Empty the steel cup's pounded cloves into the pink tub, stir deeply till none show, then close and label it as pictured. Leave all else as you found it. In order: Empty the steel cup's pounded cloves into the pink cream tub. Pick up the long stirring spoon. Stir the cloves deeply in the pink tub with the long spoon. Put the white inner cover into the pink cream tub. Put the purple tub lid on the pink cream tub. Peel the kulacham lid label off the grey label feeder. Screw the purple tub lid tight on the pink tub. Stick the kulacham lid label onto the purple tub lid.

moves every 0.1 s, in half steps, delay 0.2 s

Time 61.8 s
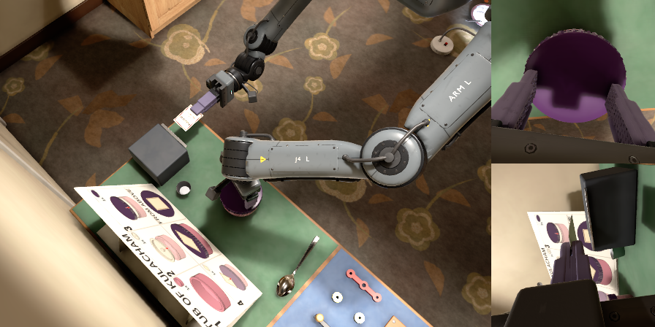C566 R469746399430500428500600500000e557680473 L503756346500600500450500586076e565652325

Re478500537
Re474500534
Re469500530
Re467500527
Re465502523
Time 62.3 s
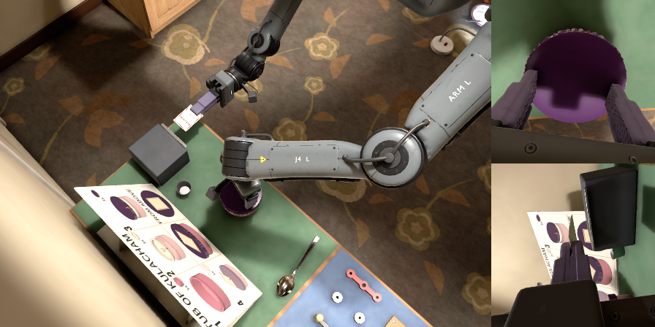C566 R470745399431500428500600500000e551679483 L503756346500600500450500586076e565652325

Re461502521
Re458502516
R502500496e462502511 L502498499500500500460
R512502486503500498500e483502503 L505492497500500500460
R527500468506500494500e504502495 L510486489500498500460
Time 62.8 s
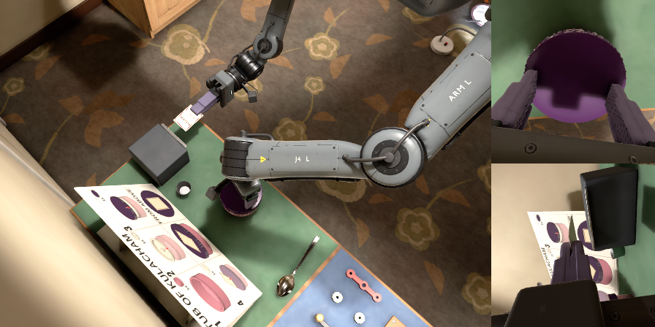C566 R470745399431500428500600500000e541680489 L503756346500600500450500586076e565652325

R548500444508502490500e521502488 L514484473500490500500
R563500426512502488500 L519484461502480499460
R569500417515500486500 L519484454502470499460
R571498416515498486500 L516488453500468500460
R569498417514500485500 L512494465500476500464
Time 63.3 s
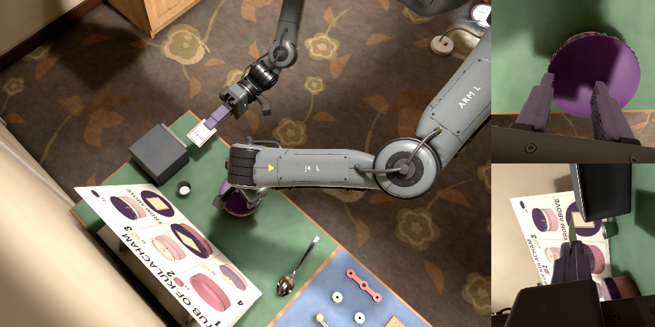C566 R481745386430511429508599508000e542680487 L506752340500600501441499581036e569651320

R568500418512500486500 L509496476500484500500
R561502419512498488500 L505498488
R552508423511500491500e516506437
R539516428506500494500e501508432
R528522434e496508430
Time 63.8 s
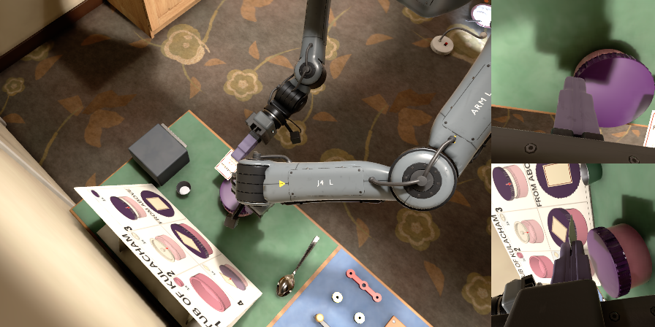C566 R499746363433528431520596520000e552681474 L509750333500600501428499570000e574651315

R517518450e491506445
R509512469e486506464
hold
R501502497502500499500
hold
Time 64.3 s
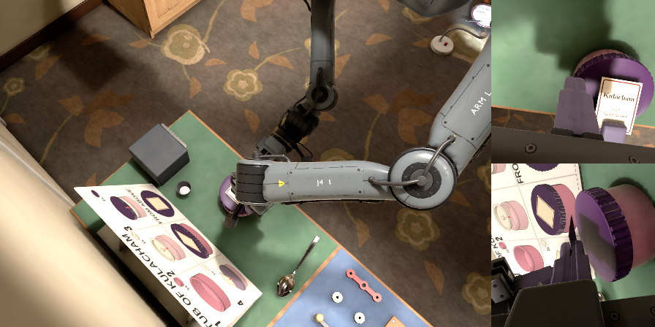C566 R505750350434530431521595522000e551683459 L509750333500600501428499570000e574651316

hold
R500504500 L491502508
R501508502 L482504517
R499512503 L469506530
R499514503e488504491 L461508537
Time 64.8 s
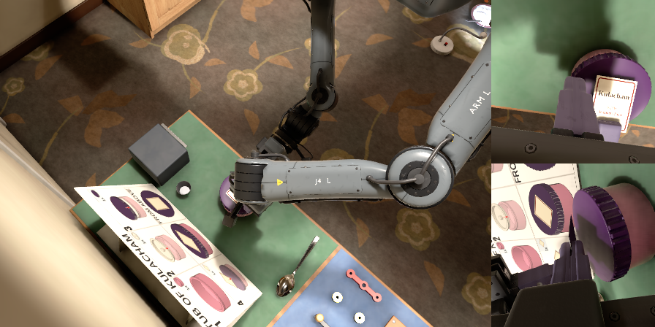C566 R505751349434531432522595522000e551683458 L507750334500600501428499570000e573651316

R500512500e484504493 L463516536
R500508500e487504494 L472524528
L486526515
L494522506
R500502500 L498516501
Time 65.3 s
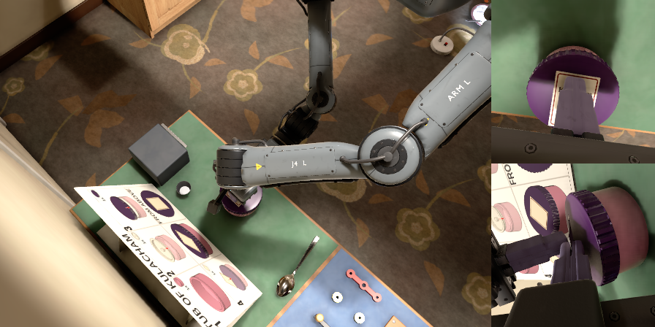C566 R505753350434531432521595522000e548684456 L499755342500600501428499570000e564652326

R500500500500500500510 L500514500
R500500500500500500508
hold
hold
hold
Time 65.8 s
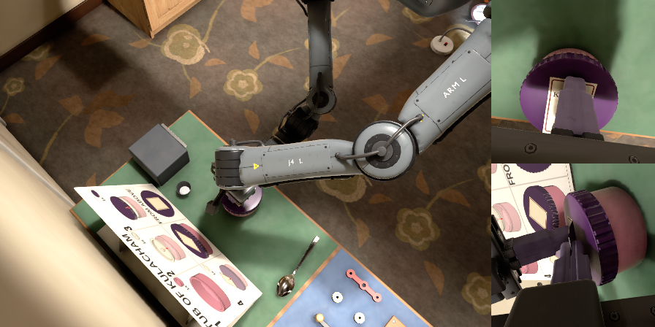C566 R505754350434531432522595522000e548684456 L498757342500600501428499570000e562653328

hold
hold
hold
hold
hold
R502500503
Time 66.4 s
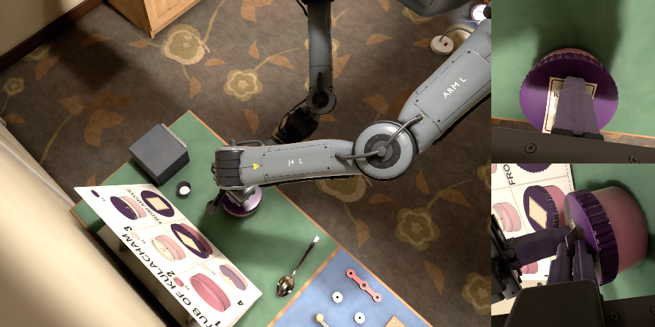C566 R505754350434531432522595522007e548684456 L498757342500600501428499570000e562653329

hold
hold
hold
R503498505
R508496509
R515494517
